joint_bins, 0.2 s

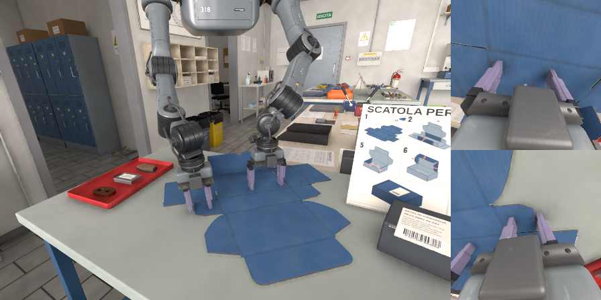R joints 21 2 -8 49 -24 -67 28, 503 -180 15, 0 8 -100, 1 -100 -8, 44. L joints 39 6 -72 47 -55 -40 110, 434 49 15, 0 0 -100, 1 -100 0, 94. Torso joints 645. Base. Camera 1039 -203 377, -92 18 -35, 20 98 -4

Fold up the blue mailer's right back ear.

128 127 127 129 128 127 128 120 128 128 128 128 128 128 128 255 128 128 128 128
